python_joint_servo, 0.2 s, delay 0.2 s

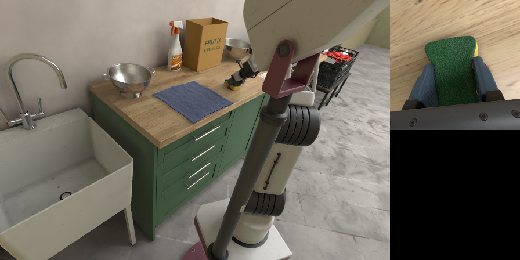R joints 23 6 23 101 54 32 99, 816 -256 1023, 59 21 -78, 28 -96 -4, 48. Camera -385 516 1639, 73 -33 -60, -33 -94 12
arm.servo_j([0.407, 0.097, 0.400, 1.771, 0.941, 0.552, 1.720])
arm.gripper.move(0.048)

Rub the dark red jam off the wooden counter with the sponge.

arm.servo_j([0.379, 0.105, 0.362, 1.797, 0.810, 0.581, 1.874])
arm.gripper.move(0.047)
